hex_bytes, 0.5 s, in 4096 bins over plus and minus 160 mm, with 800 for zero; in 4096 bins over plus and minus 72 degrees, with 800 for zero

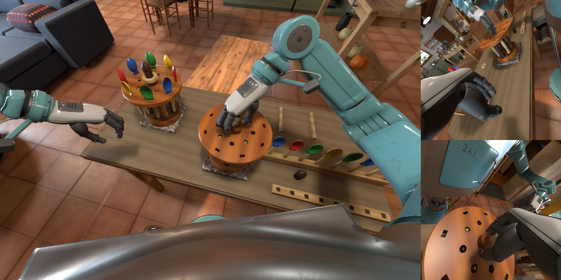R 72 334 252, 0 100 0, -89 -1 -45, 35, tips 16 20 125, 21 70 126, 4 69 126. L -289 355 230, 0 100 0, -86 0 -50, 28, tips 15 -25 125, 22 -68 126, 4 -68 125. Base. Camera 550, 0 85 52, 100 0 0

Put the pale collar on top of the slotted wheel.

6507227058027FE88E4BD7F27248028028FA8037FE910805800800800800800800B4F800800800800800800800800800800800800
